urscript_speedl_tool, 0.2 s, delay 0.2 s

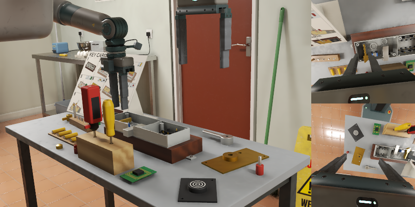R 115 122 924, 0 100 0, -67 0 74, 128. L -136 294 1198, 0 100 0, 67 0 -74, 39. Base. Camera 417, -1 24 97, 100 5 0

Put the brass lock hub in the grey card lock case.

speedl(in_tool([0.000, 0.000, 0.000, 0.00, 0.00, 0.00]), a=5) # right
rq_move(0) # right
speedl(in_tool([0.092, -0.227, 0.008, 0.00, 0.00, 0.00]), a=5) # left
rq_move(177) # left
set_base([0.000, 0.000, 0.00])
